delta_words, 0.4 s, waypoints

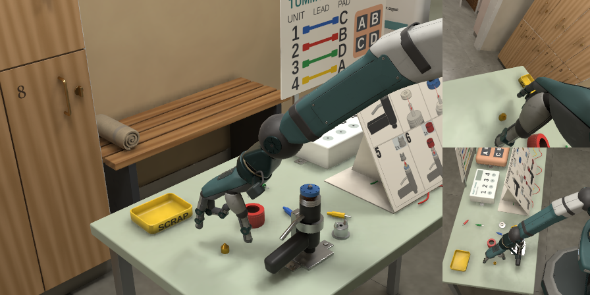R -28 654 985, 0 100 0, -87 0 49, 61, tips 15 -4 125, 15 100 125, 6 44 74. Camera 704, -2 44 90, 100 5 0

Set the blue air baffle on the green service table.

R up 5 tipaway 0 open 9t500497499i500498499m500500500
